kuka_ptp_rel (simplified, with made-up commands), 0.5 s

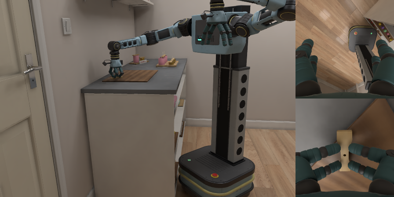R joints 56 64 -60 74 -104 85 -83, 502 -461 839, -1 0 -100, 0 -100 0, 11, tips 19 -14 108, 19 14 109, -19 13 109, -19 -14 109. L joints 144 75 -117 124 -65 104 -41, 349 290 1095, 0 0 -100, 0 -100 0, 112, tips 19 66 131, 19 -66 131, -19 -66 131, -19 66 131. Torso joints 673. Base. Camera 1225 1104 1171, -51 -82 -27, -84 53 -4

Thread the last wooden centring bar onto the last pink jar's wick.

R: PTP_REL {A1 0.62, A2 -0.41, A3 -1.02, A4 0.87, A5 -0.19, A6 -0.05, A7 -19.71}
R: GRIP(0.0)
